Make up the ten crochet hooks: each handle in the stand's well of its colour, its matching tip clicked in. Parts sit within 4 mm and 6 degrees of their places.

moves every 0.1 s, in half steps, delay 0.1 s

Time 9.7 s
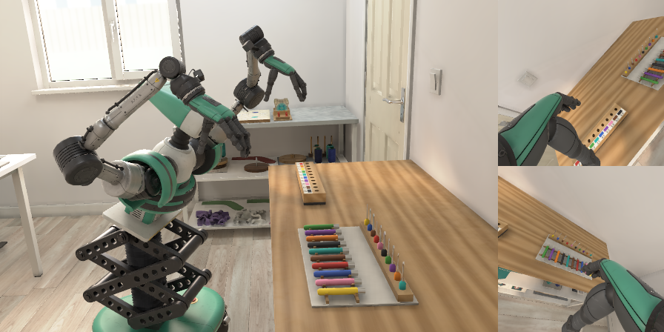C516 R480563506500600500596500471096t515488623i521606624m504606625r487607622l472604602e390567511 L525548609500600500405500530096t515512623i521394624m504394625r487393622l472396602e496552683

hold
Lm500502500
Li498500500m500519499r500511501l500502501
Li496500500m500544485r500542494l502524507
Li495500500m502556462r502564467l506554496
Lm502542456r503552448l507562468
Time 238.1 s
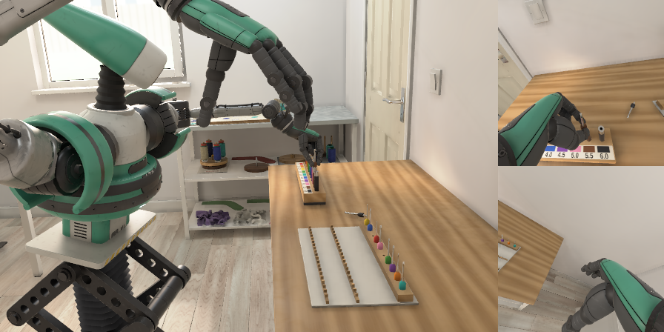C516 R500522378500600500597500478096t515488623i521606624m504606625r487607622l472604602e400511382 L547599594515590459405501468001t515465624i516443625m507455564r490458557l479458551e433559623

Lt505466483m500500499r500499499
L501502498l500500499
L501504498m500500499
L501506498
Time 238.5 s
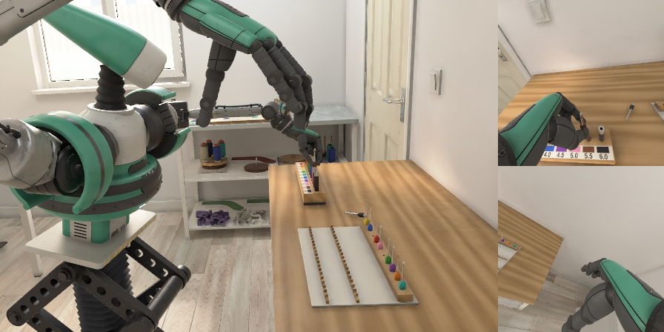C516 R500522378500600500597499478096t515488623i521606624m504606625r487607622l472604602e400511382 L546599594516589458405501468000t515464624i516443625m507455564r490457557l479459552e432559623

hold
L500506500
hold
hold
L498506499498500495500
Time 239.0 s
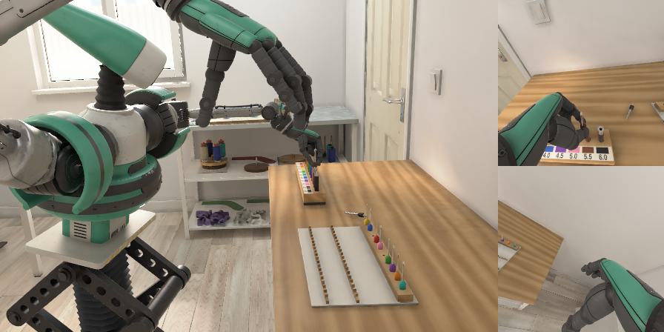C516 R500522378500600500597499478096t515488623i521606624m504606625r487607622l472604602e400511382 L547599594516589457405502468000t515464624i516443625m507455563r490457556l478459551e432559623

L496508500494500489500
L496510500
L498514499
L501516498
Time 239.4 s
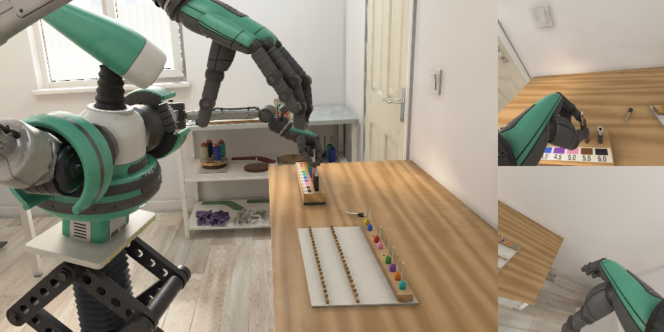C516 R499521378501600500597499478096t515488623i521606624m504606625r487607622l472604602e400511382 L546599594521587455406506468000t516463624i516443625m507455563r490457556l478459551e430560623

L501518498
hold
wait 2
L499520502
L499524502
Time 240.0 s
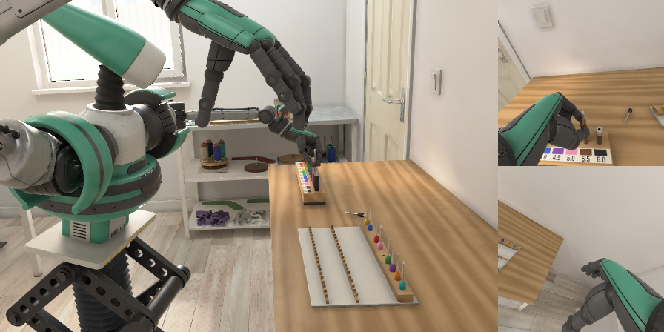C516 R499522378501600500597499478096t515488623i521606624m504606625r487607622l472604602e400511381 L547600593522587455406507468000t516463624i516443625m507455563r490457556l478459551e430560623

L499526504497500503500e501510498
L498526506493500501500
L499526504500500500500
L497524501507500499500
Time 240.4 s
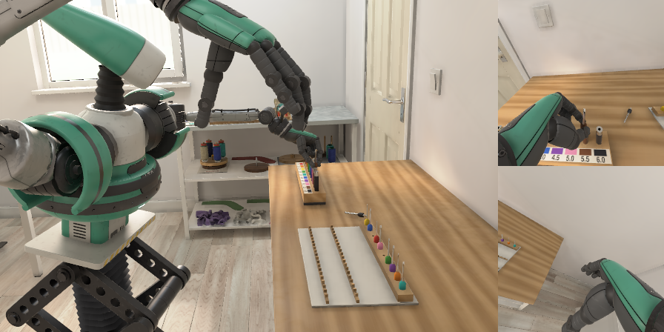C516 R499522378501600500597499478096t515488623i521606624m504606625r487607622l472604602e400511381 L547600593522585453406507468000t518463624i516443625m507455563r490457556l478459551e429562623

L498522499507500503500
L499522502504500510500
L501522503501500509500
L499522504498500506500
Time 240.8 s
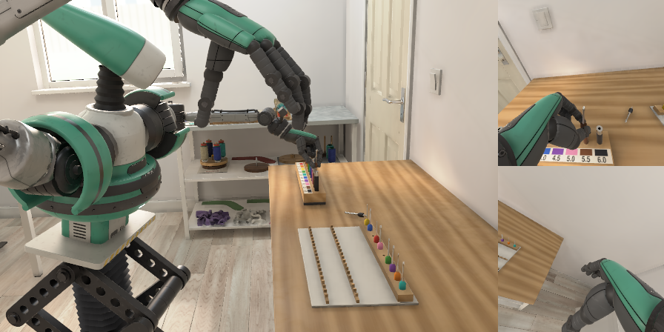C516 R499522378501600500597499478096t515488623i521606624m504606625r487607622l472604602e400511382 L547601593522587456406508468000t520463623i516443625m507455563r490457556l478459551e430561623

L501510503t500474486
L498498506
L498494506
L498494506i506527484
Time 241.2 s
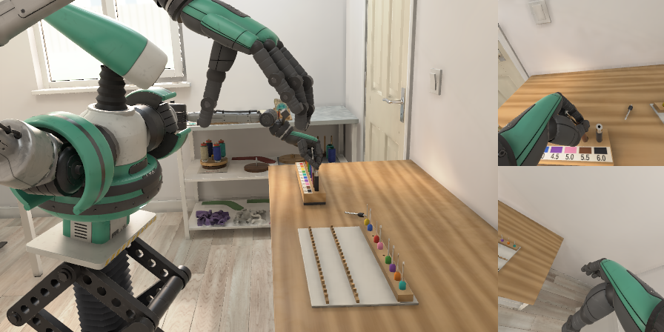C516 R500522378500600500597500478096t515488623i521606624m504606625r487607622l472604602e400511382 L547603593520587455405506468000t523453620i517450623m507455563r490457556l478459551e430561623

hold
Lt491505504i499494502m500501511r500503510l501502509
hold
hold
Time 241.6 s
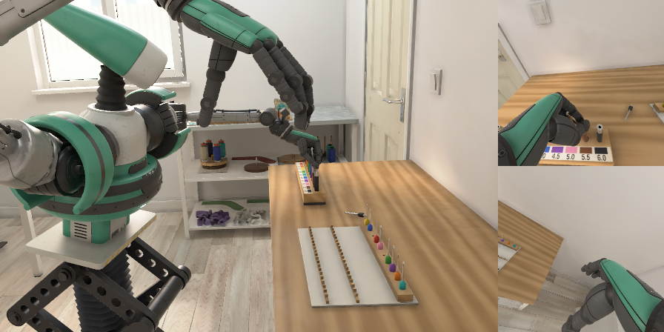C516 R500522378500600500597500478096t515488623i521606624m504606625r487607622l472604602e400511382 L547602593520587455405505468000t524453620i517449624m507455563r490457556l478459551e430561623

Lt495495498i502509497r500500502l500500502
Lt497487494i503517494m500500499r500499499l500500499
L499502502t497494496i502509496
L500500500t496507500i499495500m499500500r500499500l501500500
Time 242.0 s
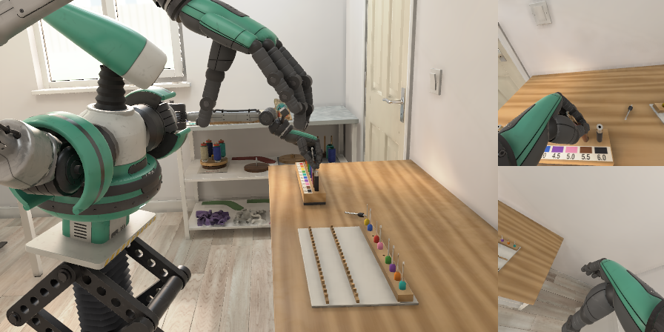C516 R500522378500600500597500478096t515488623i521606624m504606625r487607622l472604602e400511382 L546602593520587455405505468000t520457624i517448624m507456573r490460565l479461559e430561623

L501500498t495515501i498486501m500500502r500500501l500500501
L499500497t496516501m500500502
Lt497513501
Lt499505500i499496500
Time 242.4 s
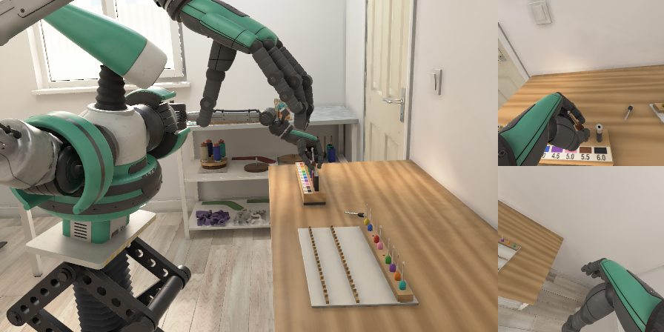C516 R500521378500600500597500478096t515488623i521606624m504606625r487607622l472604602e400511382 L546602593520587455405505468007t516469624i516437625m506456574r490459566l479461559e430561623

Lt500501500
Li500499500
hold
L500498500
L500496500
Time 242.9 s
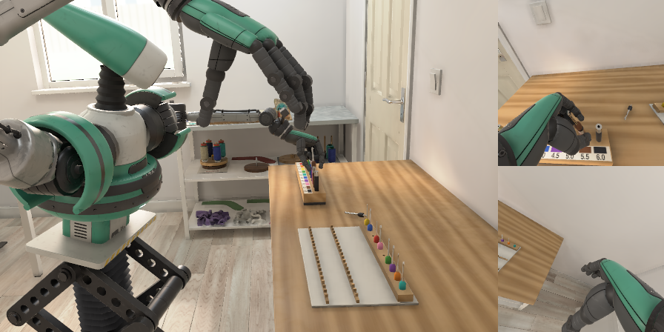C516 R500522378500600500597500478096t515488623i521606624m504606625r487607622l472604602e400511382 L546602593520587455405505468014t515474624i515433625m507456575r490460566l478461559e430561623

L501492503
L500490504
L500490504
L499494502
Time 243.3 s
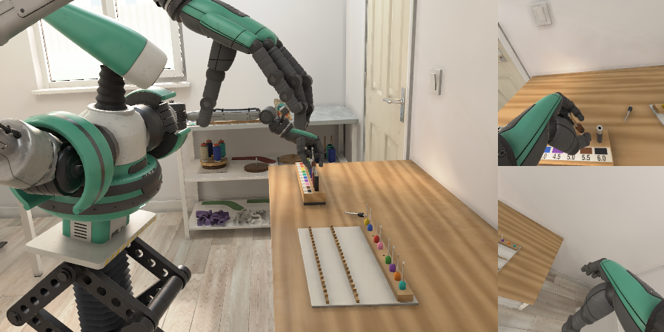C516 R500522378500600500597500478096t515488623i521606624m504606625r487607622l472604602e400511382 L546600593520587455405505468014t515474624i515433625m507456575r490460566l478461559e430561623

hold
hold
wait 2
L499488502
L499476504
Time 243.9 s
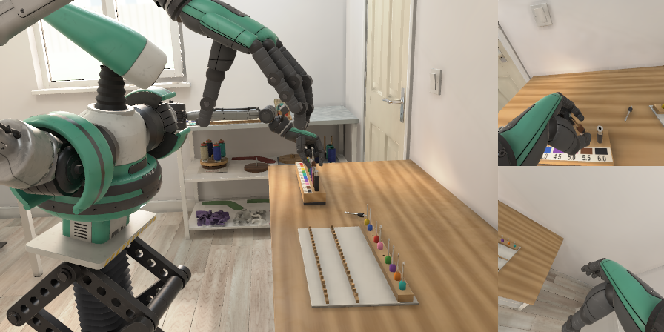C516 R500522378500600500597500478096t515488623i521606624m504606625r487607622l472604602e400511382 L546600594520587455405505468014t515474624i515433625m507456575r490460566l478461559e430561623

L497458507
L496446509
L496444509504504495500
L497454507512508492500e496510499
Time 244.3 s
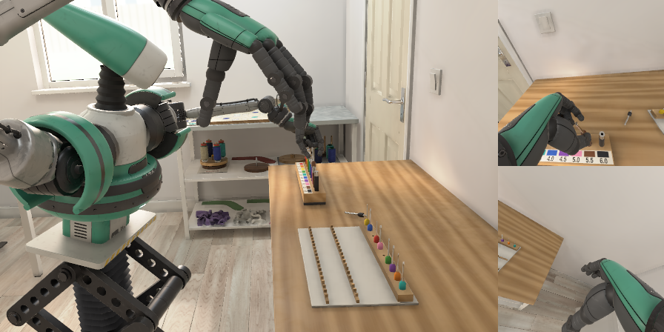C516 R500522378500600500597500478096t515488623i521606624m504606625r487607622l472604602e400511382 L546592595520587455405506468014t515474624i515433625m507456575r490460566l478461559e429560623

L499466502519512486500e492510499
L503474499523516481500
L503480497525518480500
L507482494528518479500
